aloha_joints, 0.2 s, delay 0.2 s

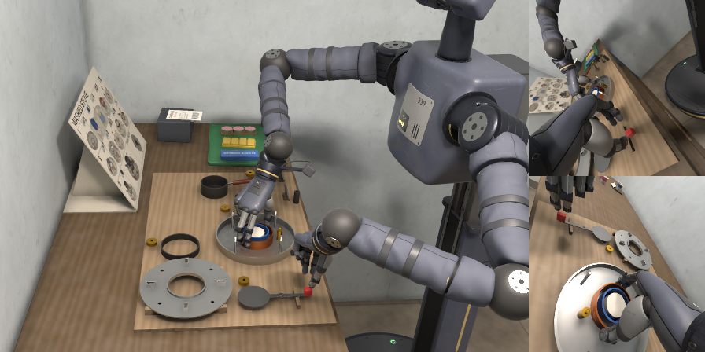R joints 80 35 -109 112 40 -45 57, 476 -34 895, 0 0 -100, 74 67 0, 84, tips 16 -2 124, 24 97 125, 6 97 125, -10 42 56, -22 41 51. L joints 26 58 -36 117 90 -70 -63, 412 203 937, 17 -3 -98, 14 99 -1, 28, tips 15 -25 125, 24 -68 125, 6 -67 125, -10 -40 66, -21 -39 59. Torso joints 756. Base. Camera 798 1145 1732, -24 -84 -48, -97 24 5
[0.458, 1.021, -0.625, 2.033, 1.568, -1.223, -1.107, 0.29, 0.015, -0.025, 0.125, 0.024, -0.068, 0.125, 0.006, -0.067, 0.125, -0.010, -0.040, 0.066, -0.021, -0.039, 0.059, 1.393, 0.610, -1.905, 1.947, 0.694, -0.781, 0.997, 0.87, 0.016, -0.002, 0.124, 0.024, 0.097, 0.125, 0.006, 0.097, 0.125, -0.010, 0.042, 0.056, -0.022, 0.041, 0.051, 0.756, 0.000, 0.000, 0.000]

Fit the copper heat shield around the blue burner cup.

[0.459, 1.020, -0.626, 2.036, 1.565, -1.224, -1.103, 0.28, 0.015, -0.025, 0.125, 0.024, -0.068, 0.126, 0.006, -0.067, 0.125, -0.010, -0.040, 0.066, -0.021, -0.039, 0.059, 1.480, 0.694, -1.895, 2.021, 0.803, -0.789, 0.928, 0.78, 0.015, -0.001, 0.124, 0.024, 0.087, 0.125, 0.006, 0.088, 0.125, -0.010, 0.040, 0.066, -0.021, 0.039, 0.060, 0.756, 0.000, 0.000, 0.000]
